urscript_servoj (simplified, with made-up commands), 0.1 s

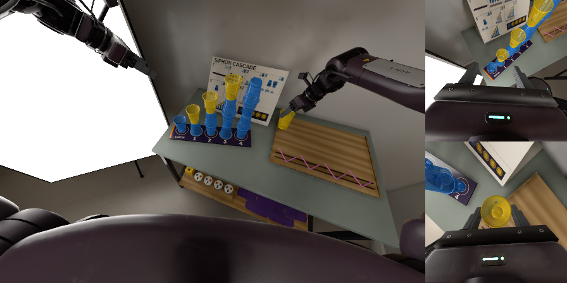R joints 103 40 -121 61 -57 29 -96, 654 -306 936, 18 26 -95, 57 -81 -12, 66. L joints 135 65 -116 98 -62 28 -96, 573 266 1168, 43 -45 -78, -75 -66 -3, 77. Torso joints 720. Base. Camera 128 7 1420, 56 5 -83, 9 -100 0
right: servoj([1.7977, 0.6964, -2.1040, 1.0593, -1.0034, 0.5061, -1.6734])
right: rq_move(103)
left: servoj([2.3632, 1.1335, -2.0296, 1.7059, -1.0869, 0.4801, -1.6765])
left: rq_move(76)
set_torso([0.720])
set_base([0.000, 0.000, 0.0000])

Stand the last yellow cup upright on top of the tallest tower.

right: servoj([1.8494, 0.6600, -2.1442, 1.0152, -0.9870, 0.7255, -1.9571])
right: rq_move(104)
set_base([0.000, 0.000, 0.0002])
